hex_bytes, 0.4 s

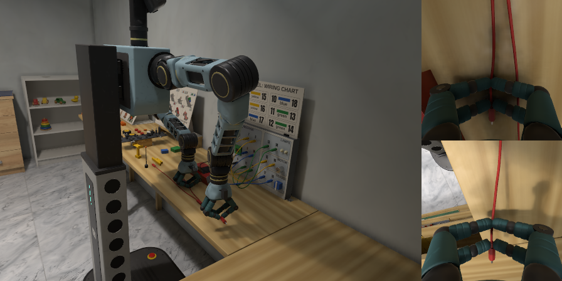R 52 546 811, 4 99 -9, 92 0 39, 0, tips 19 -6 110, 19 8 110, -19 9 109, -19 -9 109. L -76 601 1125, 1 100 -3, -91 0 -42, 0, tips 19 5 110, 19 -8 110, -19 -9 108, -19 9 108. Base. Camera 593, 2 31 95, 100 -5 0

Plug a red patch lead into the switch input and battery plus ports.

91284D7A87FE839737FFF80080080080080080080080080080080080084D8135B18167F8838FFF8008008008007F380F8007F080780080E807800800800
